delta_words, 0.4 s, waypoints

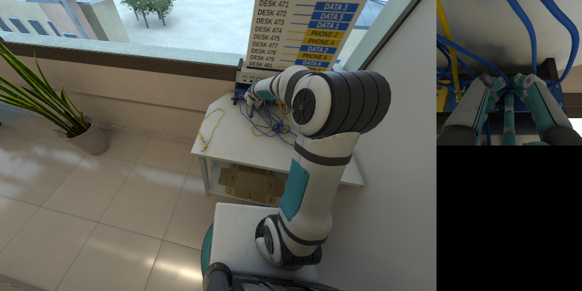R 205 533 719, 15 69 70, -45 -58 68, 14, tips 0 -15 146, 14 -6 146, 10 9 147, -10 13 142, -11 -6 147. Base. Camera 616, 0 81 59, 100 0 0

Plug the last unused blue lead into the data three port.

R left 3 up 2 near 8 tipaway 1 ccw 1 open 14t500492501i507499501m503509500r497504505l489500499 B501500500
